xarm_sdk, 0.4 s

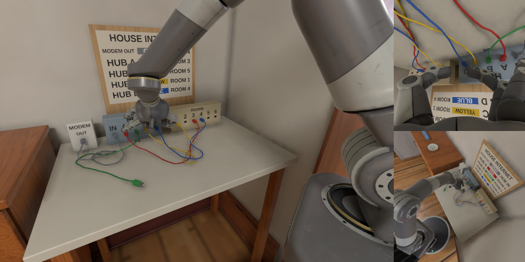R 708 -43 933, 44 -47 -77, 76 65 4, 31, tips 0 -28 158, 30 125 157, 0 26 160, -30 124 157. Base. Camera 164 402 1223, 55 -72 -42, -79 -61 1
arm.set_servo_cartesian([708.4, -43.1, 932.5, 177.3, 39.9, 128.9])
arm.set_gripper_position(172)
arm.move_thumb(0.0, -28.3, 157.9)
arm.move_index(30.3, 124.8, 156.9)
arm.move_middle(0.0, 25.8, 160.2)
arm.move_ring(-30.3, 124.3, 156.6)
base.move(0.0, 0.0, 0.0)

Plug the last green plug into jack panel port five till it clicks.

arm.set_servo_cartesian([676.7, -10.1, 951.7, 177.4, 47.1, 111.2])
arm.set_gripper_position(171)
arm.move_thumb(0.0, -28.1, 157.8)
arm.move_index(30.3, 123.9, 157.7)
arm.move_middle(0.0, 26.1, 160.1)
arm.move_ring(-30.3, 124.4, 156.6)
base.move(0.1, 0.0, 0.0)
